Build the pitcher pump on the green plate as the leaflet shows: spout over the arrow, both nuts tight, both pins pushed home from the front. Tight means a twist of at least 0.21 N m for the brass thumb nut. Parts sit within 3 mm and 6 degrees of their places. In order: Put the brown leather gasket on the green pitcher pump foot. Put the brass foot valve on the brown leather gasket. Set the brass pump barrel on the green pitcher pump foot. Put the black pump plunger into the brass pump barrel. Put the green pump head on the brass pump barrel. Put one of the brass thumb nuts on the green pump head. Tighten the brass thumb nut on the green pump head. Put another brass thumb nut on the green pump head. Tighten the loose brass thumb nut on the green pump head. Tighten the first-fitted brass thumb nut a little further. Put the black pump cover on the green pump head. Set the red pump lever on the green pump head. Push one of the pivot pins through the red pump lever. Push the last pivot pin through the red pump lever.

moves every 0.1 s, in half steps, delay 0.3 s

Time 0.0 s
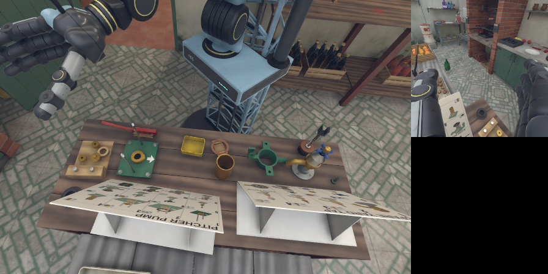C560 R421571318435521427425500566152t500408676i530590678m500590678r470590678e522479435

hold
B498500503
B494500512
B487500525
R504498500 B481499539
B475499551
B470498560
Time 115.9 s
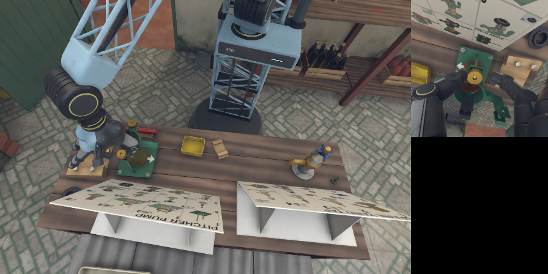C560 R438648317499600500401499488040t500465677i530624657m500529678r470624657e508521388

R454500522t500505499
R465500545t500505499
R481502562t500504499
R509500560
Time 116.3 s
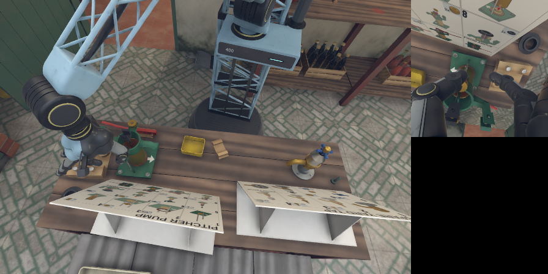C560 R430648314500600500401500488038t500467676i530624657m500529678r470624657e503525386

R532500544t500497501
R545500522t500497501
R550500502t500496501
R544500477t500496501
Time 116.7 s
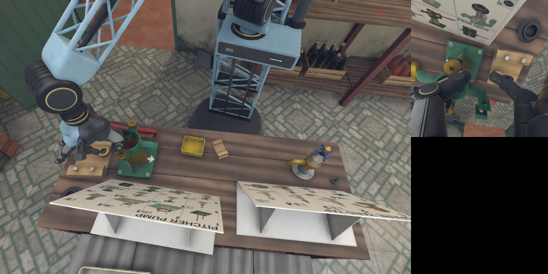C560 R430649325499600500401499488032t500473675i530624657m500529678r470624657e504520392

R534500457t500495501
R514500443
R492500443
R469500458
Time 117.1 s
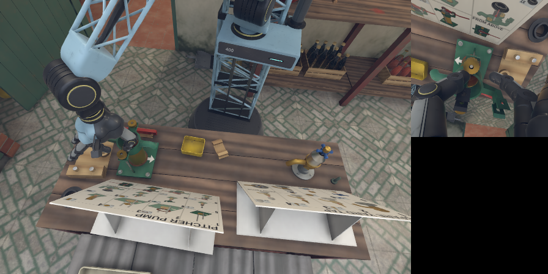C560 R438648323499600500401499488039t500467676i530624657m500529678r470624657e509518391

R456500477t500503499
R451500501
R454500522t500504499
R468500544t500505499
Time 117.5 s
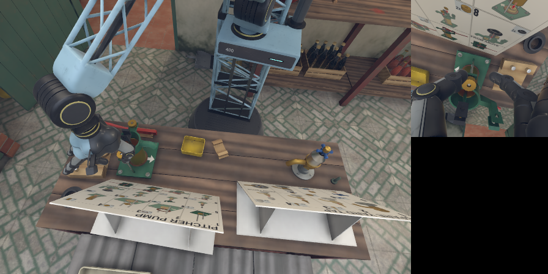C560 R435649314500600501401500488040t500465677i530624657m500529678r470624657e506524386

R484500561
R509500560
R529500545t500497501
R542500523t500497501
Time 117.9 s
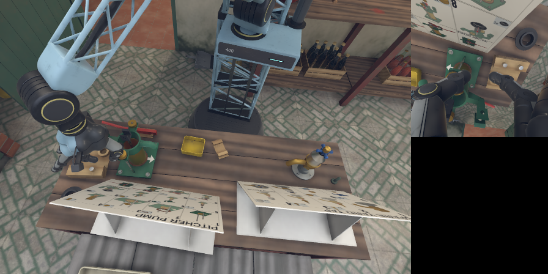C560 R428648320500600500401500489032t500473675i530624657m500529678r470624657e502523389

R550500502t500495501
R546502478
R540500459t500494501
R529500458t500496501
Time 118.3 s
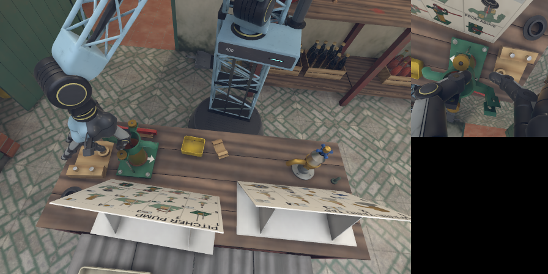C560 R434648326499600500401499488033t500472675i530624657m500529678r470624657e507517392

R519500469
R511500487t500501500
Rt500502500
Rr500500499
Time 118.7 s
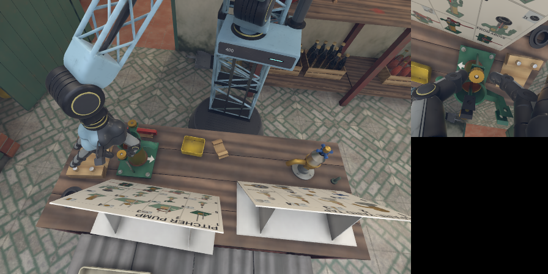C560 R441649319499600500401499488039t500466676i530624657m500529678r470624657e510518390

Rt500502500i500500499
Rr500501499
R497500505i500501499
R490500511
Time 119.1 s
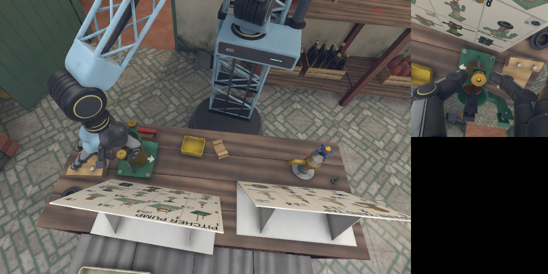C560 R441649319499600500401499488038t500468676i530624658m500529678r470623658e510518389

R484500501
R481500475
R474500461
R461500466t500503499
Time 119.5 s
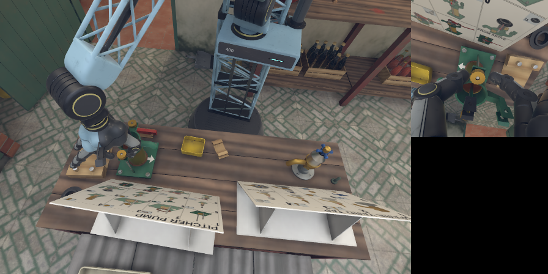C560 R440649320499600500401500488037t500468676i530625656m500529678r470625657e509519390

R450500489t500504499
R450500512
R459500534t500505498
R475500552t500503499
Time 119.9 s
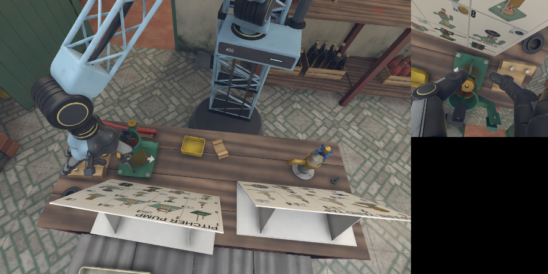C560 R433649314500600500401500488040t500466677i530625657m500529678r470625657e505525386

R495500562
R520500552
R538500532t500497501
R548500512500500500500t500497501
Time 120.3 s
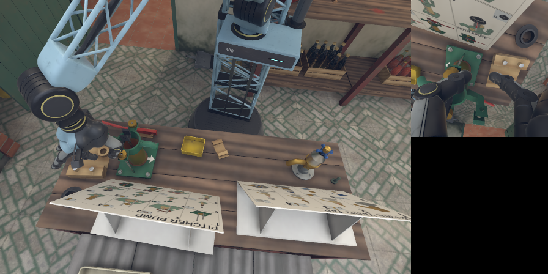C560 R428649322500600500401500488033t500472675i530625657m500529678r470625657e502523390

R548500488t500496501
R541500466t500496501
R524498450t500496501
R504500442
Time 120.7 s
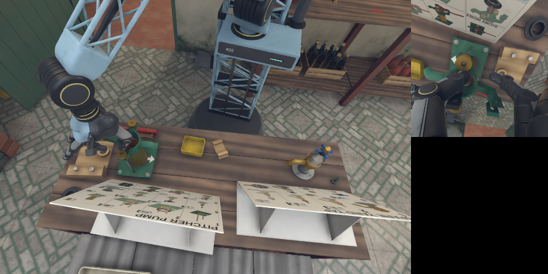C560 R435649326499600500401499488034t500471675i530625657m500529678r470625657e507517392

R480500448
R462500464t500503500
R451500487t500504499
R450500512t500505499
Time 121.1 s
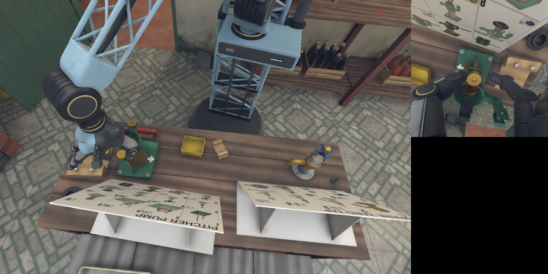C560 R438649316500600500401500488040t500465677i530625657m500529678r470625657e508521387

R459498534t500505499
R475498552
R495498562t500501500
R519502553t500497501
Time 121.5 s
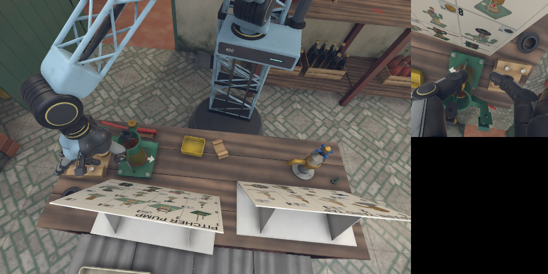C560 R429649315500600500401500489036t500470676i530625657m500529678r470625657e503525387

R538500532
R548500512t500497501
R548498488t500496501
R541500466t500496501
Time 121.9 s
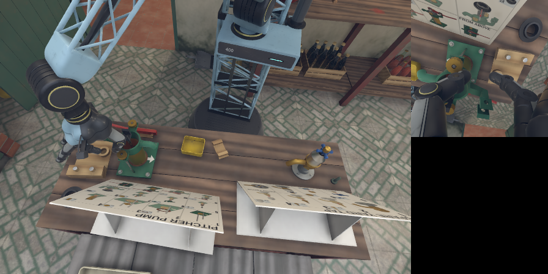C560 R431649326500600500401500488033t500472675i530625657m500529678r470625657e504519392

R532500457t500496501
R523502462t500499500
R515500478
Rt500502499
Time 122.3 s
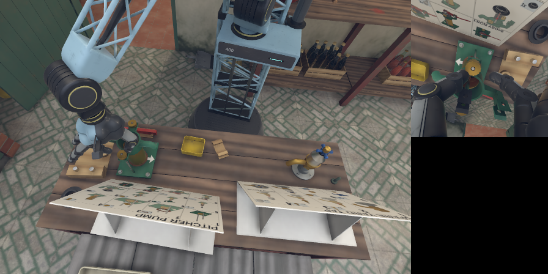C560 R439649322500600500401500488039t500466677i530625657m500529678r470625657e509518391

hold
hold
hold
hold
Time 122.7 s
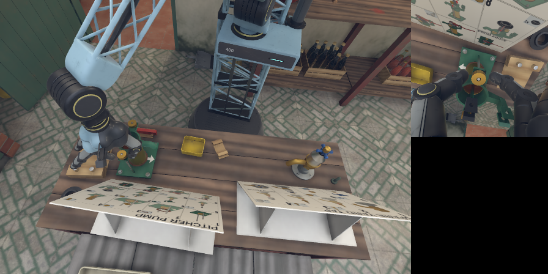C560 R441649319500600500401500488037t500468676i530625657m500529678r470625657e510518389

R495500506
R489500508
R483500490
R479500465
R466502459t500502500
R454502476
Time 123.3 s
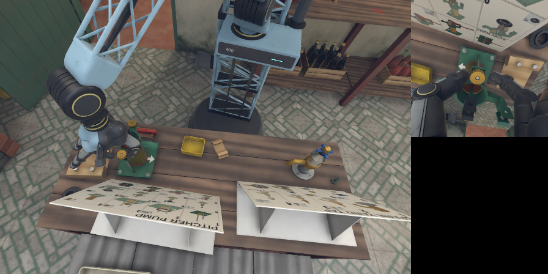C560 R440649320500600500401500488037t500468676i530625657m500529678r470625657e509519389

R450500503t500504500
R453498524
R467500546t500504499
R486500562
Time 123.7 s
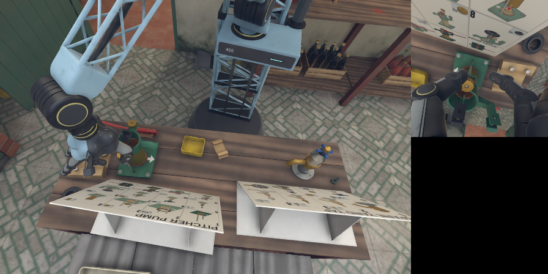C560 R433649313500600500401500488039t500466676i530625657m500529678r470625657e504525386

R513500557
R534500541t500497500
R545500517t500497501
R550500497t500495501
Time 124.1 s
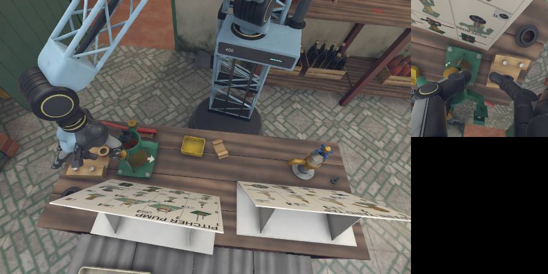C560 R428649322500600500401500489033t500473675i530625657m500529678r470625657e503521391

R544500472t500495501
R532500451t500494501
R509500440t500496501
R486500442
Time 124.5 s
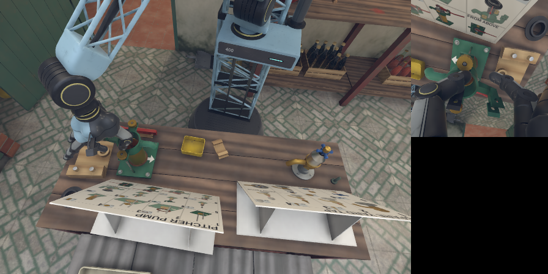C560 R436649326500600500401499488034t500472675i530625657m500529678r470625657e508517392

R465500463t500502500
R454500480t500503500
R461498493t500504500
R472492498
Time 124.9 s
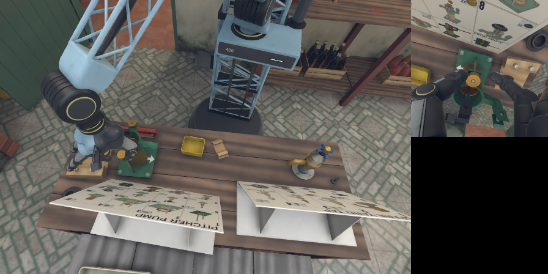C560 R437649315500600500401500488040t500465676i530625657m500529678r470625657e507523386

R487482500t500504499
R498474504t500502499
R513478511
R526490519
